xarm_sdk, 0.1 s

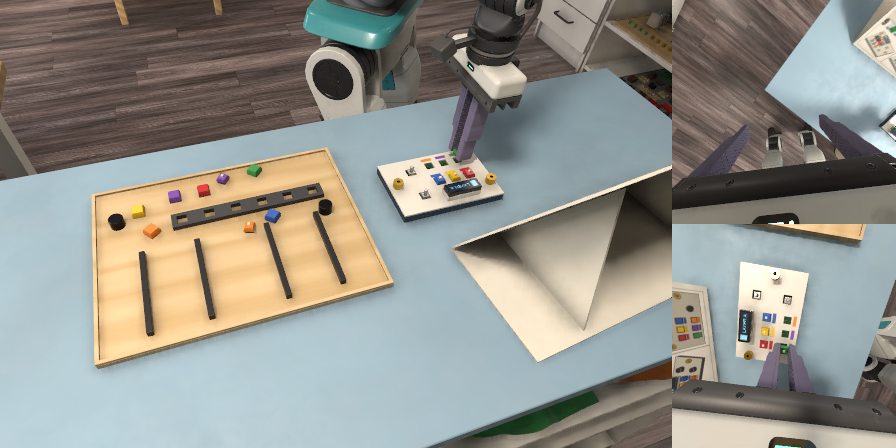R 290 -395 43, 0 0 -100, -68 73 0, 14. L 441 0 234, 0 0 -100, 0 -100 0, 128. Base. Camera 342 -1037 552, -25 60 -76, 91 41 3
right.set_servo_cartesian([289.9, -394.7, 43.4, 180.0, -0.1, -137.0])
right.set_gripper_position(96)
left.set_servo_cartesian([440.7, -0.2, 233.9, 180.0, 0.0, 0.1])
left.set_gripper_position(850)
base.move(0.0, 0.0, 0.0)

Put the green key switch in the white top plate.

right.set_servo_cartesian([290.2, -396.1, 40.3, 180.0, -0.1, -137.1])
right.set_gripper_position(34)
left.set_servo_cartesian([440.8, -0.3, 233.8, 180.0, 0.0, 0.1])
base.move(0.1, -0.1, 0.0)
